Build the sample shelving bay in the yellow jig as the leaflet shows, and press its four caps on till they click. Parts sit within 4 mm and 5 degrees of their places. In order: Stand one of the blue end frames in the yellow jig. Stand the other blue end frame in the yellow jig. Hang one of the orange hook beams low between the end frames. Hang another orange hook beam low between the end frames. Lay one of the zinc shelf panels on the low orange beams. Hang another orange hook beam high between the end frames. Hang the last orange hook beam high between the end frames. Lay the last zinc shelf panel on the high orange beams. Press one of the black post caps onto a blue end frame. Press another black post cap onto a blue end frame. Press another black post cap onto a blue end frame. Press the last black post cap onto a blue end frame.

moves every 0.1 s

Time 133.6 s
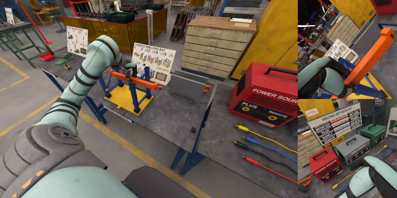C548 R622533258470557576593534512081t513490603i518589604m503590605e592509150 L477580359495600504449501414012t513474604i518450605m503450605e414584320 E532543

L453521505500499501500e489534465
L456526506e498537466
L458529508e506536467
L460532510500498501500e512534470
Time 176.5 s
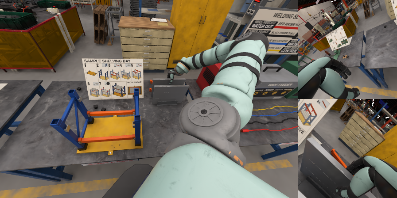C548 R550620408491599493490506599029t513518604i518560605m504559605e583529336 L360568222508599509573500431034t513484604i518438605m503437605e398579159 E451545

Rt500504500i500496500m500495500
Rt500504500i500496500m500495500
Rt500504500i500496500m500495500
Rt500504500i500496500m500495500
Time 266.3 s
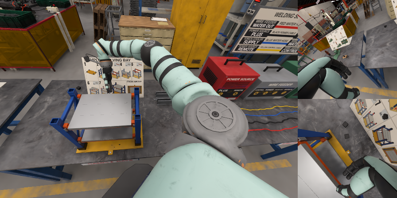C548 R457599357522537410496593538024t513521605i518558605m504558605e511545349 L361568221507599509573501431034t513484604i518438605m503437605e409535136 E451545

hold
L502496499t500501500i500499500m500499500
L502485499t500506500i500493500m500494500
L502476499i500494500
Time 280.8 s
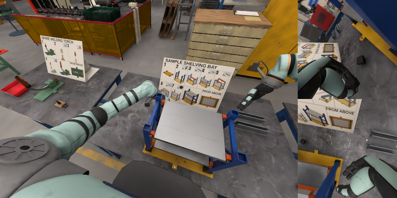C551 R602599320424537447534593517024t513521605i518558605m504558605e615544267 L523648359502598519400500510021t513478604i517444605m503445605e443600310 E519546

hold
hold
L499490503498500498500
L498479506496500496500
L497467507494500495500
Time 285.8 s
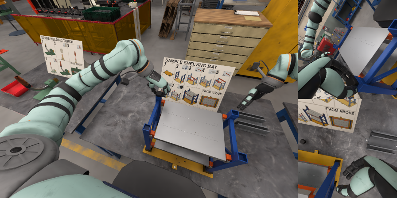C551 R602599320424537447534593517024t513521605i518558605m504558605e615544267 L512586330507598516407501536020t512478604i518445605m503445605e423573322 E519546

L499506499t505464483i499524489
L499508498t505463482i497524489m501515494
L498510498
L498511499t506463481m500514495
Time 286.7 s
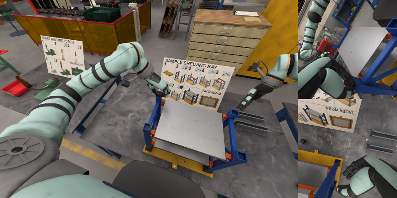C551 R602599321424537447534593517024t513521605i518558605m504558605e615544268 L512588330507598516407501536020t508478603i514446604m503445605e423575322 E519546

hold
L499505502
L499501502
L499498501
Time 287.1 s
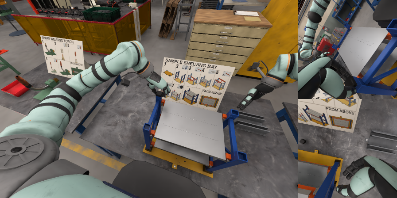C551 R602599320424537447534593517024t513521605i518558605m504558605e615544268 L512587330507599516407501537020t509478604i514446604m503445605e423574322 E519546

L499495501
L499495501
hold
hold
Lt503479493i502512496m501507497
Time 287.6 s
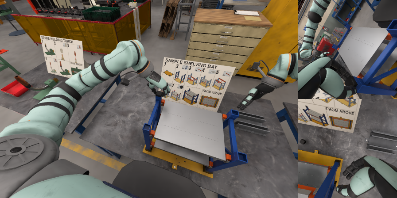C551 R602598320424537447534593517024t513521605i518558605m504558605e615544267 L512587330507599515407500537020t510478604i514446604m503445605e423573322 E519546

Lt500499500i500501500m500501500
Lt500501500i499499500m500499500
Lt500501500i499499500m500499500
Lt500501499i499499499m500498499
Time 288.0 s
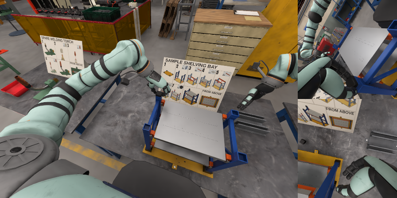C551 R602598320424537447534593517024t513521605i518558605m504558605e615544267 L512586330507599516407500536025t510480604i514443605m503443606e423573322 E519546

Lt500502499i500498499m500498499
Lt501508500i501491500m500492499
Lt502506501i502490501m500493500
Lt502504501i502494501
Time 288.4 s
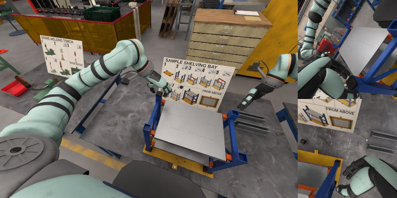C551 R602598320424537447534593517024t513521605i518558605m504558605e615544267 L512586330507599516407500536037t510486604i515436605m503436605e423573322 E519546

Li503500500
L500493499t501500500
L499482499i501501500
L499477499t501499500
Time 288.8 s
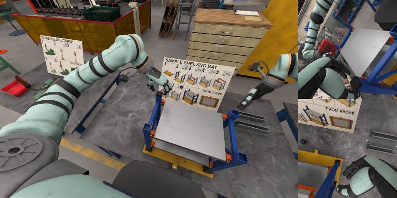C551 R602598320424537447534593517024t513521605i518558605m504558605e615544267 L512581330507599516407500536039t512486604i517435605m503435605e423570323 E519546

L500477499
L500483499
L499492499
hold
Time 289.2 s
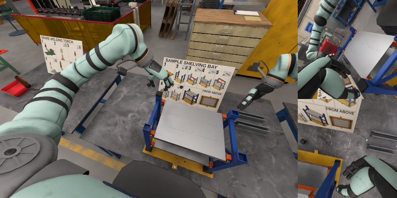C551 R602598320424537447534593517024t513521605i518558605m504558605e615544267 L512576330507599516407500536038t512486604i517435605m503435605e424565325 E519546

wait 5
L500499499
hold
hold
L501498501501504499500t500503500i501497500m500497500
L502499505501508499500t500504500i501496500m500496500
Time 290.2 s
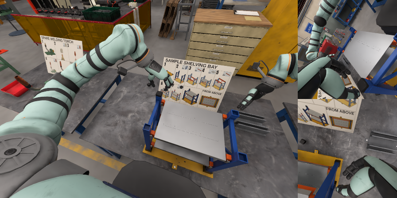C551 R602598320424537447534593517024t513521605i518558605m504558605e615544267 L512576330508598516408501539039t512486604i517435605m503434605e424565325 E519546

L506504513502512499500
L509510520503515498500i500498500e521514502
L512516523503517498500
L514522525503517498500
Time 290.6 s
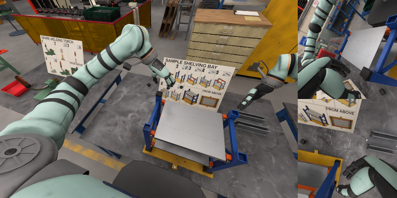C551 R602599320424537447534593517024t513521605i518558605m504558605e615544267 L516581339514598516419502558046t512489604i518431605m503431605e432570326 E519546

L518529524503515498500
L520537520503511498500
L519543511502505499500
L516547502
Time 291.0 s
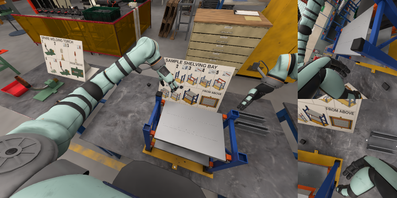C551 R602599320424537447534593517024t513521605i518558605m504558605e615544267 L524595347519597516429502571046t512490604i518431605m503431605e443578324 E519546

L512549495
L510550492
L508550492e512529482
L506550494e512527481
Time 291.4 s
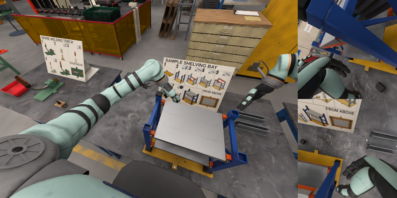C551 R602599320424537447534593517024t513521605i518558605m504558605e615544267 L530620345519597516430502571046t512490604i518431605m503431605e448591317 E519546

L505547497
L504543499
L503532499
L502519500
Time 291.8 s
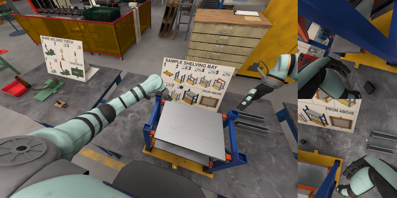C551 R602599320424537447534593517024t513521605i518558605m504558605e615544267 L532639345519597516429502571046t512490604i518431605m503431605e452598311 E519546

L500508500
hold
hold
hold
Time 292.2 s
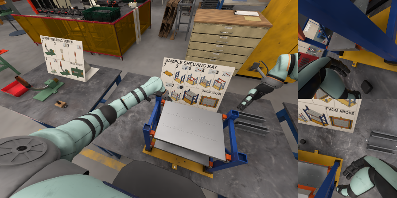C551 R602599320424537447534593517024t513521605i518558605m504558605e615544267 L532642345519597517429502571046t512490604i518431605m503431605e453599311 E519546

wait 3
L499498500
hold
L499498499
hold
hold
L499503500
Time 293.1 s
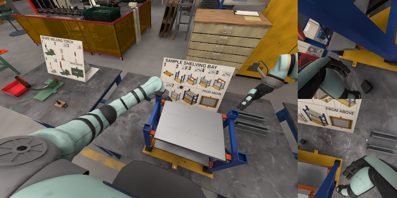C551 R602599320424537447534593517024t513521605i518558605m504558605e615544267 L532642345519597517429502571046t512490604i518431605m503431605e453599311 E519546

L500509500
L501516501
L501521501500501501500
L502522501
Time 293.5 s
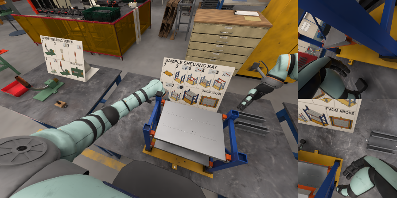C551 R602599320424537447534593517024t513521605i518558605m504558605e615544267 L533649346518597516430502571046t512490604i518431605m503431605e457600310 E519546

L501520501
L501514501
L500508500
hold
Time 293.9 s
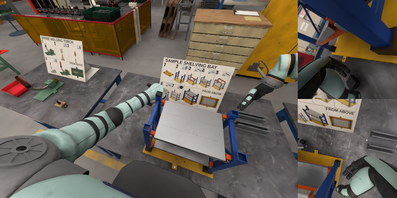C551 R602599320424537447534593517024t513521605i518558605m504558605e615544267 L534656347518597516430501571046t512490604i518431605m503431605e460600309 E519546

L499499499
hold
Lt500497500i500503500m501503500
Lt500494500i500505500m501505500
Li500505500m500505500
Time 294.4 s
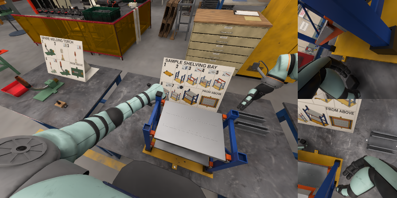C551 R602599320424537447534593517024t513521605i518558605m504558605e615544267 L534656347518597516430501571039t512486604i518435605m504435605e460600308 E519546

Lt500496500i500505500m500505500
Lt500496500i500504500m500505500
Lt500496500i500504500m500505500
Lt500496500i500504500m500505500
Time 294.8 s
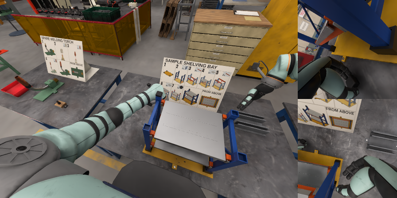C551 R602599320424537447534593517024t513521605i518558605m504558605e615544267 L534656347518597516430501571029t513482604i518440605m504441605e460600308 E519546

Lt500496500i500504500m500505500
Lt500496500i500504500m500505500
Lt500496500i500504500m500505500
Lt500499500i500500501m500501500
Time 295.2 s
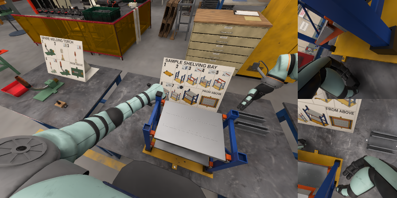C551 R602599320424537447534593517024t513521605i518558605m504558605e615544267 L534656347518597516430501571023t513480605i518444605m504445606e460600309 E519546

Lt500494498i500502499m500502499
Lt501488497i500506498m500503498
Lt501484496i499509497m500505498
hold
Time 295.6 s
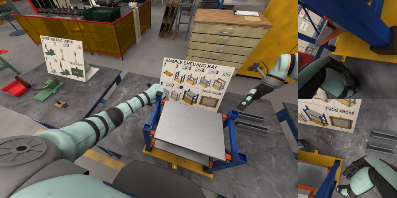C551 R602599320424537447534593517024t513521605i518558605m504558605e615544267 L534656347518597516430501571021t513478604i518444605m503444605e460600308 E519546

Lm500506498
Li500509498
hold
hold
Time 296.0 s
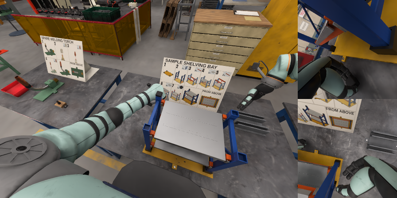C551 R602599320424537447534593517024t513521605i518558605m504558605e615544267 L534656347518597516430501571021t513478604i518444605m503444605e460600308 E519546

L499494500
L499488500500499499500
L499483499
L499481499
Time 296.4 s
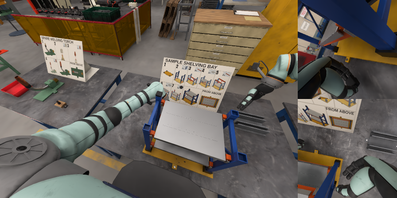C551 R602599320424537447534593517024t513521605i518558605m504558605e615544267 L534651347519597517429501571021t513478604i518444605m503444605e459600309 E519546

L499484499
L499489499
L500494499
hold
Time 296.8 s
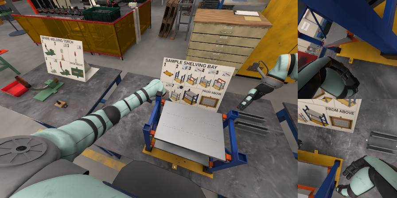C551 R602599320424537447534593517024t513521605i518558605m504558605e615544267 L534648347519597517429502571021t513478604i518444605m503444605e457599310 E519546

L499498499
hold
L498496499
L498488499
L497478499498500500500
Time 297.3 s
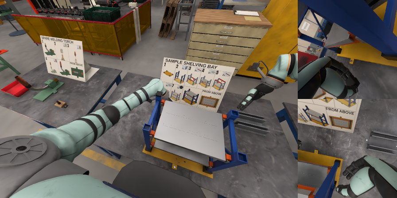C551 R602599320424537447534593517024t513521605i518558605m504558605e615544267 L534646347519597517429502571021t513478604i518444605m503444605e456599310 E519546

L495464498497500500500
L495452496496500500500
L495447496496500500500
L496446495496500500500
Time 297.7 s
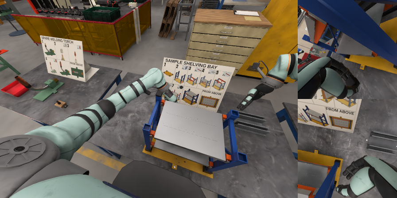C551 R602599320424537447534593517024t513521605i518558605m504558605e615544267 L532630346518597512429504570021t513478604i518444605m503444605e452593316 E519546

L498446494496500500500
L499445494496500500500
L500445493495500501500
L502446492495501501500
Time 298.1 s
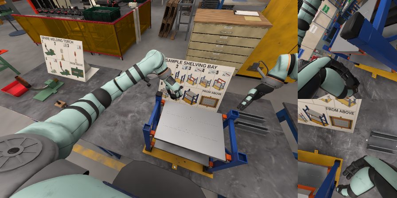C551 R602599320424537447534593517024t513521605i518558605m504558605e615544267 L532606343518598508429508570021t513478604i518444605m503444605e450582322 E519546

L504446491496501500500
L505446490497500500500
L507447489496500500500
L508448488496500500500e514471508
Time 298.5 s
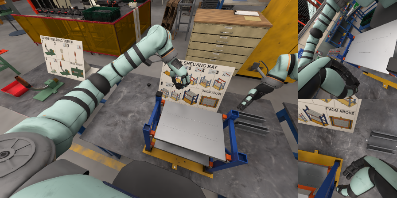C551 R602599320424537447534593517024t513521605i518558605m504558605e615544267 L534580339517599501429511570021t513478604i518444605m503444605e452568328 E519546

L511449487497500500500
L514451485497500500500
L517452483496500500500
L521454481496499500500
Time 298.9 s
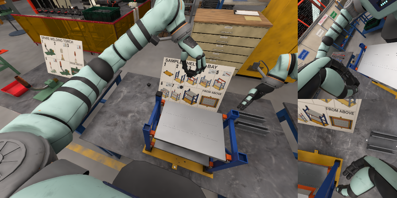C551 R602599320424537447534593517024t513521605i518558605m504558605e615544267 L541559332516599496429514569021t513478604i518444605m503444605e460553330 E519546

L526459478498497499500
L530465476499495499500
L535474474499492500500
L539485472500490499500
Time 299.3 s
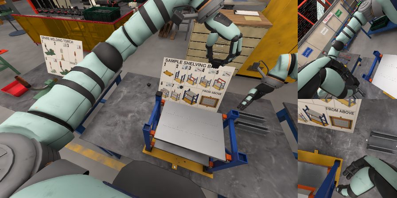C551 R602599320424537447534593517024t513521605i518558605m504558605e615544267 L555543322516599495424516563021t513478604i518444605m503444605e471542328 E519546

L540501472500488499500
L539515474500487499500
L535527478500488499500
L529537482500490499500
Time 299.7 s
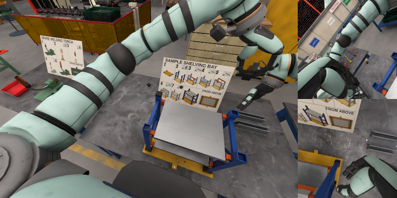C551 R602599320424537447534593517024t513521605i518558605m504558605e615544267 L572549311516599497414516548021t513478604i518444605m503444605e481543324 E519546

L522544486501491498500
L516547489501492499500t500486496
L510547492500494499500
L506543495500496499500
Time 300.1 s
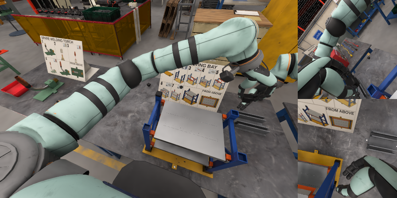C551 R602599320424537447534593517024t513521605i518558605m504558605e615544267 L580569306517599500409516538021t512478604i518444605m503444605e484555321 E519546

L502532497
L500520498500499499500e500518496
L499509499500499500500e501511497
hold
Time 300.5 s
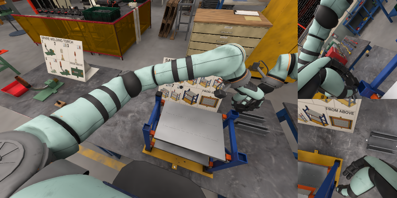C551 R602599320424537447534593517024t513521605i518558605m504558605e615544267 L582580306518598500408516535021t512478604i518444605m503444605e484563320 E519546

hold
hold
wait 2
L498502498501499499500
L498505498501498499500
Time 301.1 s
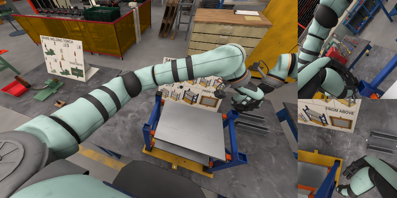C551 R602598320424537447534593517024t513521605i518558605m504558605e615544267 L581580305518598501408517535021t512478604i518444605m503444605e484563320 E519546

L498506498
L499506499500499500500
L499504499
L498502500
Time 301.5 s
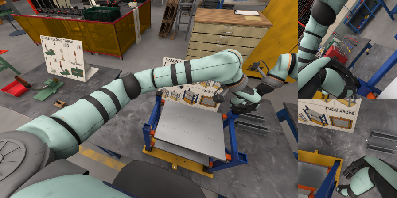C551 R602598320424537447534593517024t513521605i518558605m504558605e615544267 L582584305518598501407517533021t512478604i518444605m503444605e483565320 E519546

L497501501
L497499501501500500500
L498499500503500501500
L499499499505500502500
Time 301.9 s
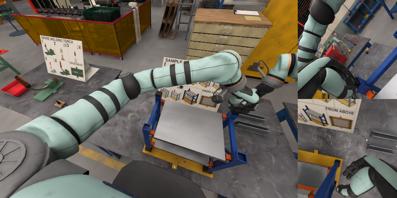C551 R602598320424537447534593517024t513521605i518558605m504558605e615544267 L581584306517598503407515534021t512478604i518444605m503444605e483565320 E519546

L499499498507500503500
L499500497508500504500
L499500497508499504500
L499500498508500504500
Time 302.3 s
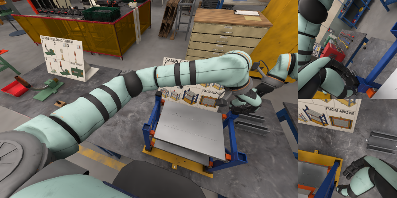C551 R602598320424537447534593517024t513521605i518558605m504558605e615544267 L581585305512598514406507535021t512478604i518444605m503444605e485561320 E519546

L499500498506500503500
L499500497505500502500
L499500498
L499500498
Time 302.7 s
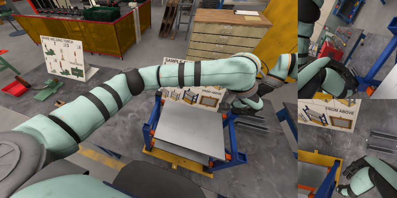C551 R602598320424537447534593517024t513521605i518558605m504558605e615544267 L582585305509597522406501535021t512478604i518444605m503444605e487559319 E519546

hold
hold
hold
hold
Lt502486496i499509497
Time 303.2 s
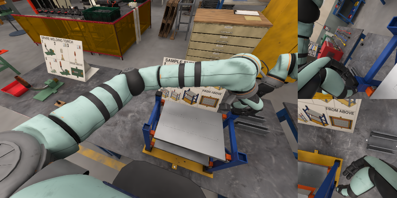C551 R602598320424537447534593517024t513521605i518558605m504558605e615544267 L582586305509597521406501535021t512478604i518444605m503444605e487559319 E519546

hold
hold
L498501499t503476492i500515495m501510497
L498504499t505465483i500523490m501514494
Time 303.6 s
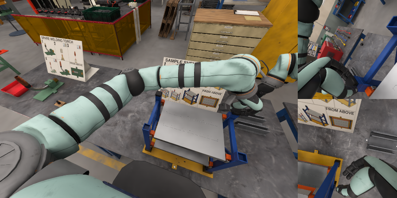C551 R602598320424537447534593517024t513521605i518558605m504558605e615544267 L582586305509597521406501535021t512478604i517444605m503444605e487560319 E519546

L498506499t506464482i500524489
L498507499t506463482i498524489m500515494
L498509499500500501500
L498510500
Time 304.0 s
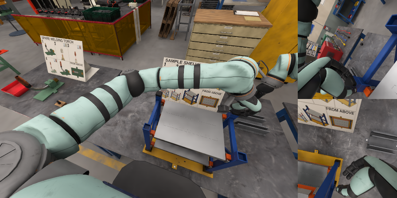C551 R602598320424537447534593517024t513521605i518558605m504558605e615544267 L582587305509597522406501535020t510477604i517445604m503445605e487561319 E519546

L499511500t507463481i500524490
hold
L498510500
hold
L498509501
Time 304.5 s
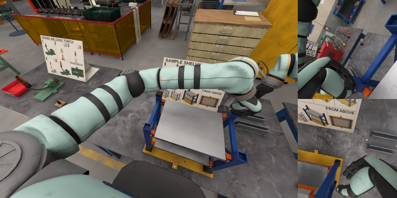C551 R602599320424537447534593517024t513521605i518558605m504558605e615544268 L582588305509597522406501535019t509477604i515445604m502445605e488561319 E519546

L498505501
L499501501
L499498500
L498495500
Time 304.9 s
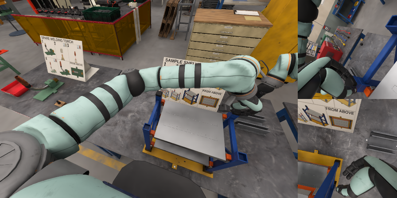C551 R602598320424537447534593517024t513521605i518558605m504558605e615544267 L582587305509597522406500535020t510477604i515445605m503445605e487560319 E519546

L498495500
hold
L498495499
hold
Lt504470488i501518493m501511496
Lt501489497i501506498m500504498
Lt500501500i500499500m500499500
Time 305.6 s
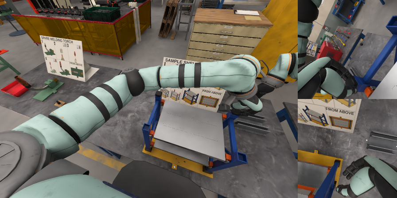C551 R601598320424537447534593517024t513521605i518558605m504558605e615543267 L581587304508597521406500535020t511478604i516445605m503445606e487560319 E519546

Lt500501500i499499500m500499500
Lt500501500i499499500m500499500
Lt500502500i499498500m500498500
Lt500506500i500495500m500495500
